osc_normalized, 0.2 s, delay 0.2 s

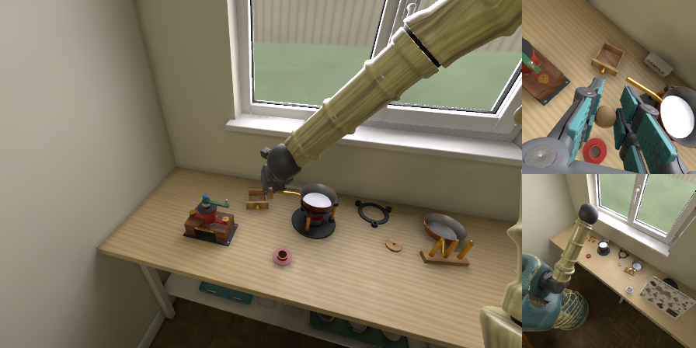R 736 -157 289, 61 0 -79, 2 -100 1, 23. Base. Camera 137 -15 782, 79 -15 -59, -18 -98 0

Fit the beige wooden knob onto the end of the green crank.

[-0.003, -0.008, 0.002, 0.000, 0.000, 0.000, 0.72, 0.000, 0.000, -0.001]
